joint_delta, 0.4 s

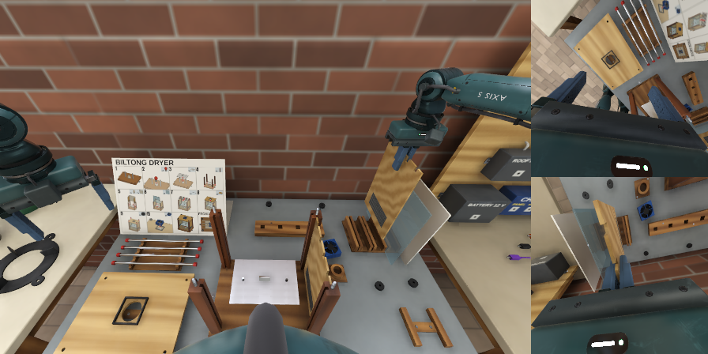R joints 108 43 -118 64 -72 82 18, 574 -363 369, 1 -2 -100, 2 100 -2, 4. L joints 46 73 -32 112 84 -108 71, 390 389 372, 0 0 -100, 63 -77 0, 110. Torso joints 494. Base. Head 0 40. Camera 114 0 712, 77 0 -64, 0 -100 0

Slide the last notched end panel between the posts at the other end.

R637532512632529601596496 B500500500 E500500
